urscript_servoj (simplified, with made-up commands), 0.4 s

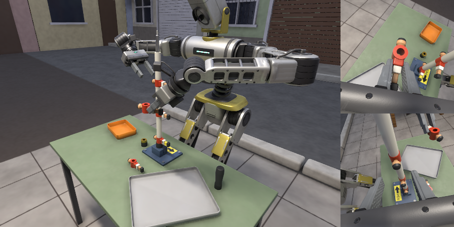R joints 79 69 -68 123 -53 60 -43, 358 -114 1010, 0 80 -60, 100 0 0, 54. L joints 93 50 -94 100 -65 49 -33, 495 90 947, 19 -68 -71, -96 -27 1, 19. Torso joints 337. Base. Camera 913 600 1224, -64 -65 -41, -71 70 1
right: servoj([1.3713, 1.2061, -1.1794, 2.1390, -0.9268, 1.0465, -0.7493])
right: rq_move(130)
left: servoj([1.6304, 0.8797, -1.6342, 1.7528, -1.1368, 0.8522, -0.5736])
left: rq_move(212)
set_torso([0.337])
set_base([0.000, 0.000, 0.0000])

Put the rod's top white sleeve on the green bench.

right: servoj([1.5318, 1.0292, -1.1883, 2.1172, -0.9589, 1.0216, -0.5186])
left: servoj([1.4824, 0.8605, -1.7480, 1.6897, -1.2227, 0.6326, -0.6155])
left: rq_move(226)
